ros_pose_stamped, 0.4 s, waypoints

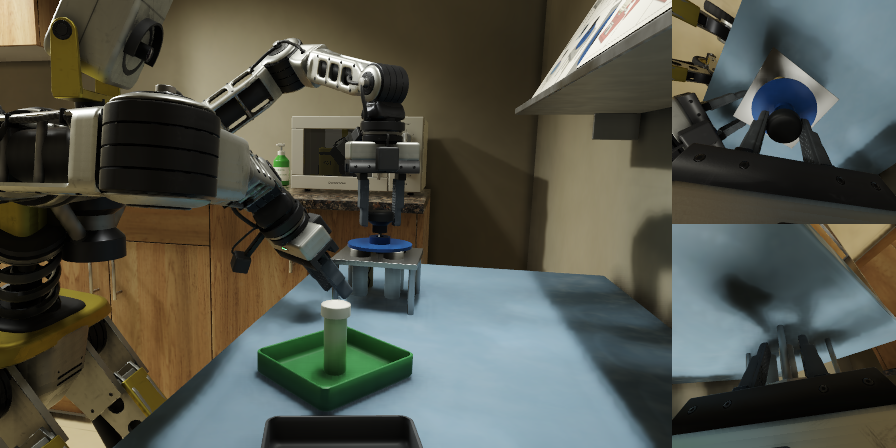R 411 37 855, 48 43 -77, -67 75 0, 40. L 475 90 955, 0 0 -100, 96 29 0, 42. Base. Camera 517 -711 1062, -14 98 -15, 99 14 2
right_pose: {position: {x: 0.4107, y: 0.0372, z: 0.8548}, orientation: {x: -0.335, y: 0.878, z: 0.121, w: 0.319}}
right_gripper: {position: 0.0397}
left_pose: {position: {x: 0.4751, y: 0.0896, z: 0.9553}, orientation: {x: 0.597, y: 0.803, z: -0.001, w: 0.003}}
left_gripper: {position: 0.0418}
base: {forward: 0.0000, left: 0.0000, turn_left: 0.000}

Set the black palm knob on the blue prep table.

right_pose: {position: {x: 0.4039, y: 0.0307, z: 0.8672}, orientation: {x: -0.335, y: 0.878, z: 0.122, w: 0.319}}
left_pose: {position: {x: 0.4762, y: 0.0919, z: 0.9655}, orientation: {x: 0.597, y: 0.802, z: -0.001, w: 0.002}}
left_gripper: {position: 0.0299}
base: {forward: -0.0002, left: 0.0000, turn_left: 0.000}
